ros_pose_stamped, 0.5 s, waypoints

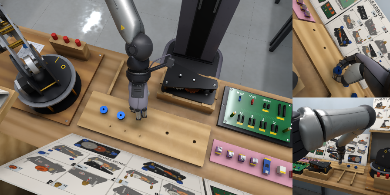R 590 -112 54, 0 0 -100, 98 22 0, 19, tips 13 23 104, 20 56 105, 6 55 105, -8 34 51. Base. Camera 809 -19 661, -39 -14 -91, -31 95 -2
pose: {position: {x: 0.5897, y: -0.1123, z: 0.0536}, orientation: {x: -0.626, y: -0.780, z: -0.001, w: 0.001}}
gripper: {position: 0.0190}
thumb: {thumb_x: 0.0128, thumb_y: 0.0235, thumb_z: 0.1041}
index: {index_x: 0.0197, index_y: 0.0556, index_z: 0.1051}
middle: {middle_x: 0.0055, middle_y: 0.0546, middle_z: 0.1050}
ring: {ring_x: -0.0085, ring_y: 0.0339, ring_z: 0.0508}
base: {forward: 0.0000, left: 0.0000, turn_left: 0.000}

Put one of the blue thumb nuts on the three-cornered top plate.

pose: {position: {x: 0.5299, y: -0.0221, z: 0.1141}, orientation: {x: -0.562, y: -0.827, z: -0.002, w: 0.001}}
gripper: {position: 0.0040}
thumb: {thumb_x: 0.0137, thumb_y: 0.0308, thumb_z: 0.1023}
index: {index_x: 0.0191, index_y: 0.0509, index_z: 0.1041}
middle: {middle_x: 0.0054, middle_y: 0.0512, middle_z: 0.1040}
ring: {ring_x: -0.0085, ring_y: 0.0349, ring_z: 0.0472}
base: {forward: 0.0001, left: 0.0000, turn_left: 0.000}
